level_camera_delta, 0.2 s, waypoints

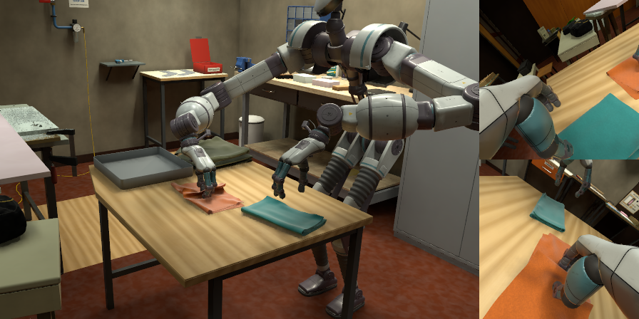R -112 633 1563, 1 100 -1, 54 -1 -84, 18, tips 23 45 148, 30 79 152, 6 88 152. L 173 529 1340, -8 100 -6, 77 9 63, 80, tips 21 -8 153, 30 -108 155, 5 -108 155. Base. Camera 1372, 1 31 95, 100 -3 0

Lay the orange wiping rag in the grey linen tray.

R500501500500500500501t499497502i500500501m500497501 L500500500500500500501t500500500i500500500m500500500 B500500500
